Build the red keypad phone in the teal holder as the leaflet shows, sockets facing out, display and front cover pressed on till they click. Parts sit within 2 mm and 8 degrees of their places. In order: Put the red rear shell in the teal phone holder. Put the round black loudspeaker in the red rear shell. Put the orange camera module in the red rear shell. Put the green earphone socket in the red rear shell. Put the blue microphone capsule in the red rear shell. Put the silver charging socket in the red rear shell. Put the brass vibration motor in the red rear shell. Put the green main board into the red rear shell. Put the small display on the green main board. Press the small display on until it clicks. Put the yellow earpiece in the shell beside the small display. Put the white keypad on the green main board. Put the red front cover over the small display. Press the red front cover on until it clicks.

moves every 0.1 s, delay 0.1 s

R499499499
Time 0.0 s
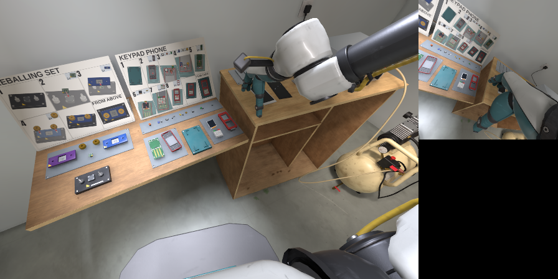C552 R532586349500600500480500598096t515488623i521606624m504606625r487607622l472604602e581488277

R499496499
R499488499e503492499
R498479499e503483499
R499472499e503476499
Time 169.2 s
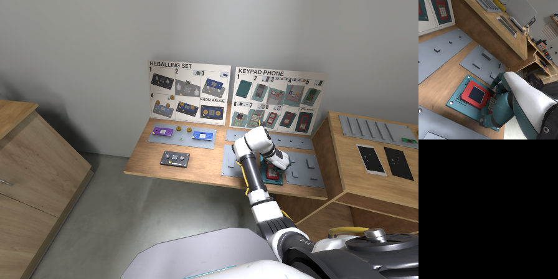C551 R570669342500600500599500484037t516515613i513591618m506543575r490540566l478539560e545630266

R498469500500482500500t500495504i501491502
R498470500500475499500
R499470500500472499500
R499470500500473499500i500499500
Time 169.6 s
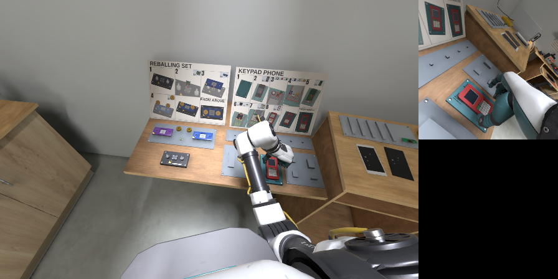C551 R569657343500600500600500507047t515505623i515590624m506543575r490540566l478539560e546631264

R498473501501481500500
R498479500500489500500
R499486500
R499491500
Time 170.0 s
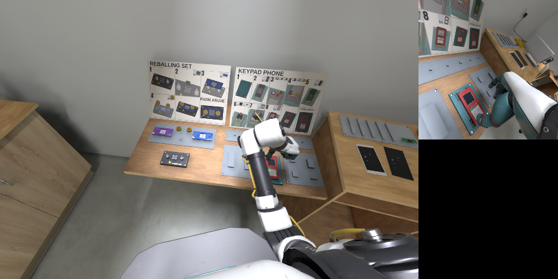C551 R569647343500600500594500535047t515504623i515590624m506543575r490540566l478539560e548632262

hold
hold
hold
hold
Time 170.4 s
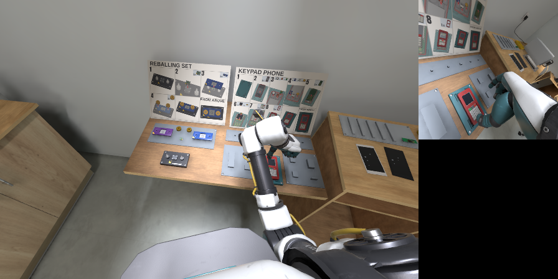C551 R569645343500600500593500536047t515504623i515590624m506543575r490540566l478539560e549632262

hold
hold
hold
hold
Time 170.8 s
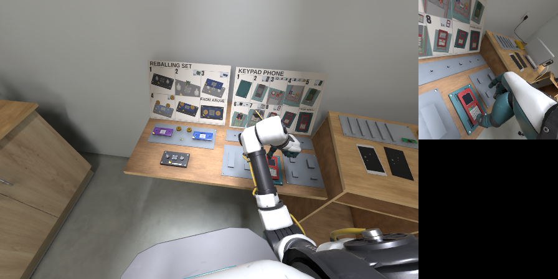C551 R569645343500600500593500535047t515504623i515590624m506543575r490540566l478539560e549632262

hold
hold
hold
hold
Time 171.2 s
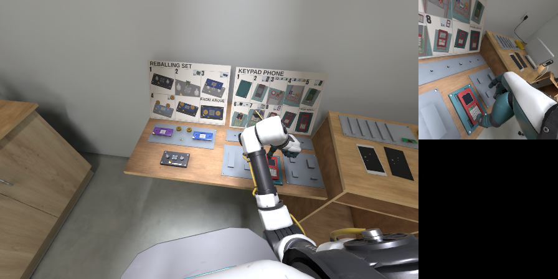C551 R569645343500600500593500535047t515504623i515590624m506543575r490540566l478539560e549632262

done
